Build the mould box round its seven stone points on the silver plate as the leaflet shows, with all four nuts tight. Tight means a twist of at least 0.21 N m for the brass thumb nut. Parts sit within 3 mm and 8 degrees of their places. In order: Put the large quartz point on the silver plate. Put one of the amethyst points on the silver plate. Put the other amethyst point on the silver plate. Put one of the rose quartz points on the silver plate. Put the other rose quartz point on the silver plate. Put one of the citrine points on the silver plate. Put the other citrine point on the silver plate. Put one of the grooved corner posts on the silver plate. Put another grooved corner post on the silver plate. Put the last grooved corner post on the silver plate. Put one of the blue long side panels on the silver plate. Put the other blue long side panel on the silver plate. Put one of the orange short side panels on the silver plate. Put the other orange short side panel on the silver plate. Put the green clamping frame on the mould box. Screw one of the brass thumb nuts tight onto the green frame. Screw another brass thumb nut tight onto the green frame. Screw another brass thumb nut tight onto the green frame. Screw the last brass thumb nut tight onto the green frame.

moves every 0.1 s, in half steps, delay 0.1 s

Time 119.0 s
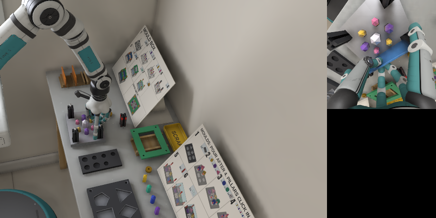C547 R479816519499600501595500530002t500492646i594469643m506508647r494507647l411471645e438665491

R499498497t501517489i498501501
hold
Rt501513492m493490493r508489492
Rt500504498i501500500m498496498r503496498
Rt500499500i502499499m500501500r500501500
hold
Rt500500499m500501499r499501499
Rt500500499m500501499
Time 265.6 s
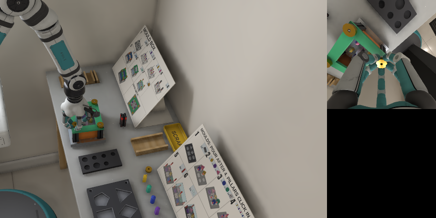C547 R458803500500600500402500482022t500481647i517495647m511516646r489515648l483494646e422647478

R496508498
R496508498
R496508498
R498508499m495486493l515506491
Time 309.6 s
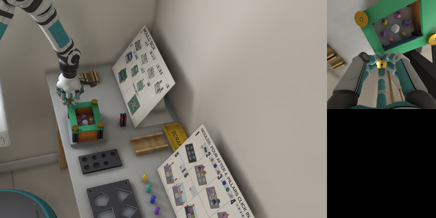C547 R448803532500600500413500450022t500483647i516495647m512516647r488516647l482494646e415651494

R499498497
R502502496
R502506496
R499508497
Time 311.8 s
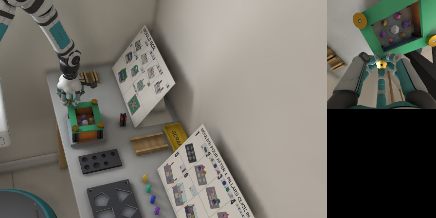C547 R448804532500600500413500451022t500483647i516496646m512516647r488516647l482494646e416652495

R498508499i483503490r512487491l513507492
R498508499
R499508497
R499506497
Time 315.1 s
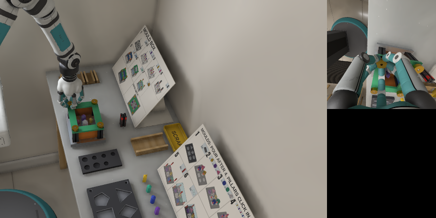C547 R447808532500600499581500442022t500483647i516495646m512516647r488516647l482494646e418654497

R500498496500606500500
R497500496500606500500
R497500496500604500500
R497498496500604500500
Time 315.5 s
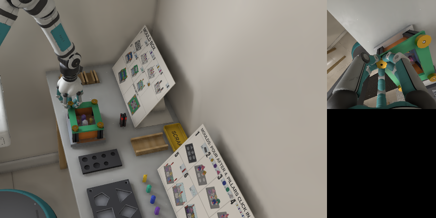C547 R448808533500600500516500401022t500483647i516495646m512516647r489517647l482494646e418654497

R496498495500604500500
R496498495500576500500
R496498495500534500500
R496498495500510500500
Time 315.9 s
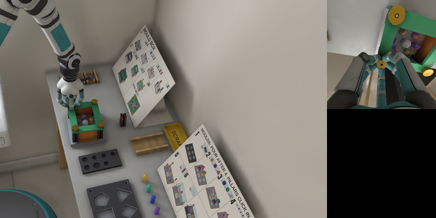C547 R448808532500600500458500409022t500483647i516495647m512516647r489517647l482494646e418654497

hold
R499498497
hold
Rt501512493i483504490m488490492r508488492l510506494
hold
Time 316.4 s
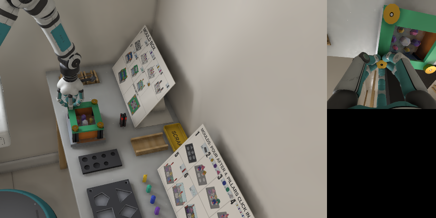C547 R448808532500600500454500411022t500483647i516495646m512516647r489517647l482494646e418654497

hold
R499498497
hold
hold
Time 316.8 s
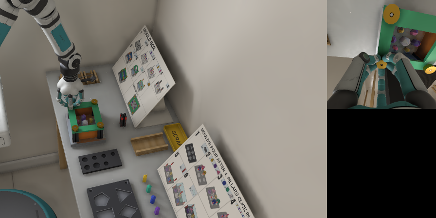C547 R448808532500600500454500411023t500483647i516495646m511516647r488517647l482494646e418654497

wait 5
R496498498t501509496i487503494m492492495r508491495l508504496
R493498496500496500500t500503499i496501498m497497499r503497499l503502499
R493498496500488500500t500499500i500499500m500501500r499500500l499500500
R495500497500476500500r499501500
R495500497500444500500t500500499i500500499m500501499
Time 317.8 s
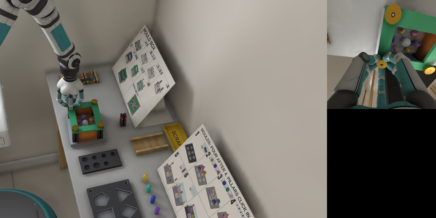C547 R448808532500600500458500409024t500482647i518495647m512517648r488517647l482493647e418654497

R497500496500412500500t500500499i500500499r499502500l499500500
R497500496500398500500t500497500i501499499m501502500r498503500l497500500
R497498496500396500500t500493500i505496499m503505500r497505500l493498500
R497498496500396500500t500492500i505496499m503503500r498503500
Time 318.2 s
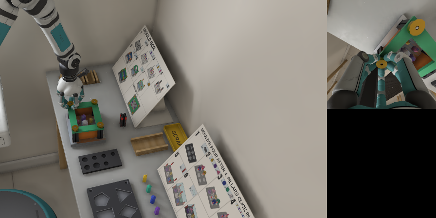C547 R448808532500600500513500401027t500480647i520496647m513518647r486519647l480493647e418654497

R499498497500396500500t500495500m502502500r499501500l497499500
R501498498500398500500t500499500i502499501r500499500
R500498500500398500500l501500500
R499498497500396500500
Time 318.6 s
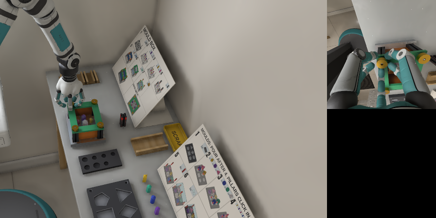C547 R447808532500600500579499439037t500473647i525492646m515521647r484521647l475492646e418654497

R499498497500396500500i499500500
R499498497500396500500
R499498497500396500500
R499498497500398500500
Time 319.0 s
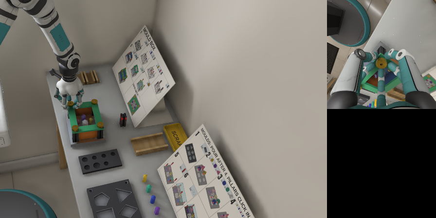C547 R447808532501600500599499512036t500474647i525492647m515521647r485520647l475492646e418654497

R499498497500398500500
R499498497500396500500
R498498499500396500500
R498498499500398500500
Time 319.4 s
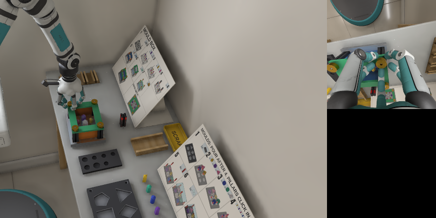C547 R447808532501600500562500578036t500474647i524492647m515521647r485520647l475492646e418654497

R499498497500398500500
R499498497500396500500
R499498497500396500500
R499498497500396500500
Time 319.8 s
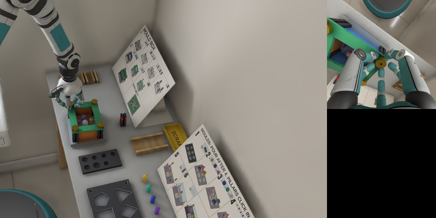C547 R447808532500600500489500599036t500474647i524492647m515521647r485520647l475492646e418654497

R499498497500396500500
R499498497500398500500
R499498497500398500500
R499498497500396500500
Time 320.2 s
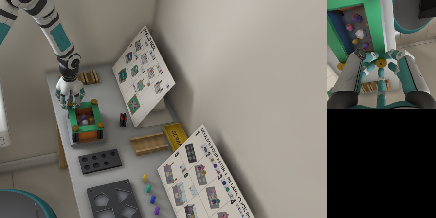C547 R447808532500600500417500555036t500474647i524492647m515521647r485520647l475492646e418654497

R499498497500396500500
R499498497500396500500
R499498497501396498500
R498500499501398498500
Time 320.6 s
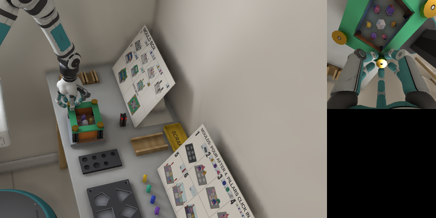C547 R447808532500600500401500490036t500474647i524492647m515521647r485520647l475492646e418654497

R498498499500424500500
R499498497500466500500
hold
hold
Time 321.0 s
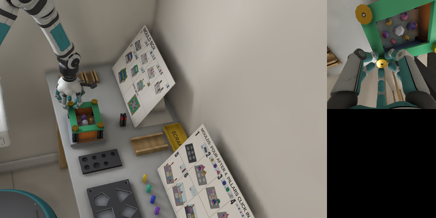C547 R447808532500600500420500440036t500474647i524492647m515521647r485520647l475492646e418654497

Rt500501500m500499500r501499500
Rt500505500i496502500m497496500r503496500l503501500
Rt500506500i495502500m497495500r504495500l504502500
R499498497502502501500t500506500i495502500m496495500l504502500
R499498497502508501500t500506499i494502499m496495499r504495499l505502500
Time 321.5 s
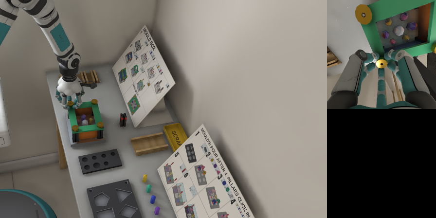C547 R447808532500600500420500440027t500479647i521493647m513518647r487517647l478493647e418654497

R499498497500522500500t500502499i494502499m499499499r504495499l505501500
R498498499500542500500t500500499i499500499r501499499l505501500
R498498499500570500500t500502499i498501499m498497498r502498498l502500499
R499498497500594500500t500507497i492503496m494492496r504494496l505502497
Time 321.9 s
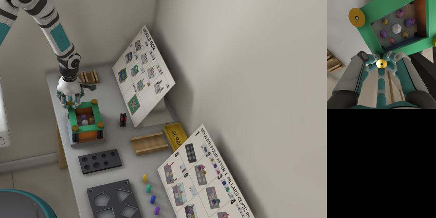C547 R447808532500600500411500455025t500480647i519493648m513517647r489515648l481494647e418654497

R499498497500602500500t500511496i486505493m491488494r507489494l510503494
R497498496500602500500t500512494i484506491m490487492r508487492l513504492
R497498496500602500500i485506492l512504493
R497498496500602500500i486506492
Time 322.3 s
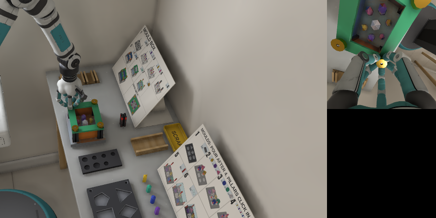C547 R448808532500600500406500535022t500481647i518494647m511516647r490514647l482494646e418654497

R497498496500602500500
R496498498500602500500
R496498498500602500500
R496498498500602500500
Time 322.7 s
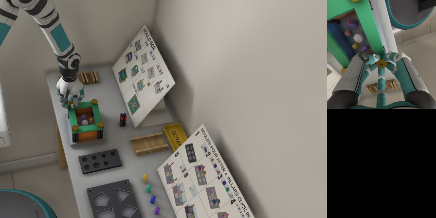C547 R448808532500600500449500586022t500481647i518494647m511516647r489514646l482494646e418654497

R496498498500602500500
R496496498502602501500m493487493
R496496498502602501500
R496498498500602500500
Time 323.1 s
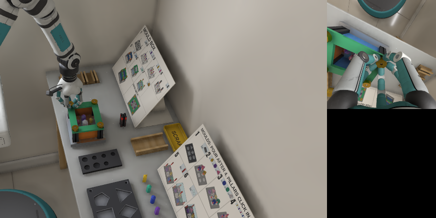C547 R448808532500600500523500597022t500481647i518494646m511516647r489514647l482494646e418654497

R496498498500602500500
R496496498500600500500
R498496499500602500500
R498498499500604500500
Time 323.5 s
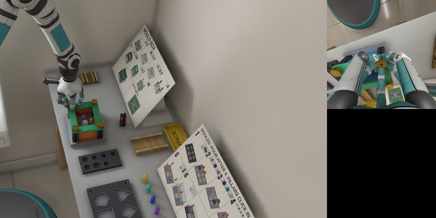C547 R448808532500600500584500554022t500481647i518494646m511516647r489515647l482494646e418654497

R498496499502606501500
R498496499502606501500
R498496499500608500500
R498496499500608500500
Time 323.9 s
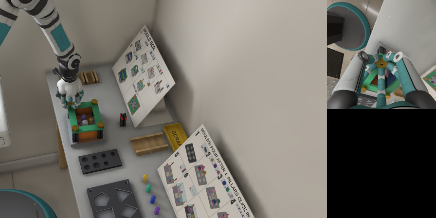C547 R448808532500600500598500478022t500482647i518495646m511516647r489515647l482494646e418654497

R498496499500606500500
R498496499500606500500
R498496499500608500500
R498496499501608498500i486504493m493486492l511505494
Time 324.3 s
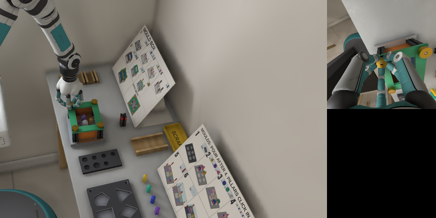C547 R447808532500600499552500415022t500482647i518494646m512516647r489515647l482494646e418654497

R498496499501606498500
R498496499500606500500
R498496499500590500500
R499496497500550500500
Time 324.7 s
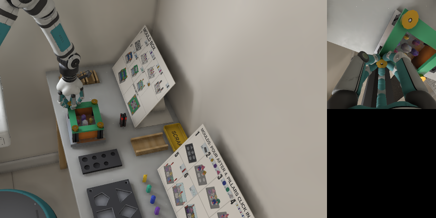C547 R447808532500600500475500403022t500481647i518494647m513516647r490515647l482495646e418654497

hold
hold
hold
hold
Ri486506492m491487492r507487493l511504494
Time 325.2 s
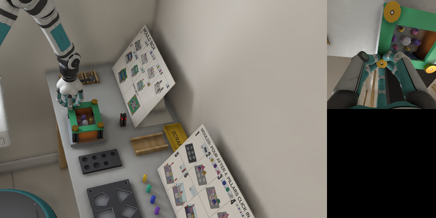C547 R447808532500600499454499411022t500481647i518494647m513515647r490515647l482495646e418654497

hold
hold
Rt500507497i491503496m495492496r504492496l507502497
R499494497502498501500t500501499i498500499m499498499r501499499l501501499
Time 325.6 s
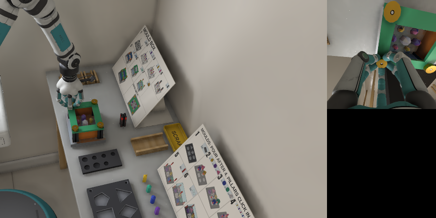C547 R447808532500600499454499411022t500481647i518494647m512516647r490515647l482494646e418654497

R499494497502488501500t500499500i501500500m501500500r500501500l499500500
R499496497500474500500i501500500m501500500
R498496499501444498500t500500499m501500499r500501499l499500499
R498498499501414498500t500499499i501499499m501501499r500501499
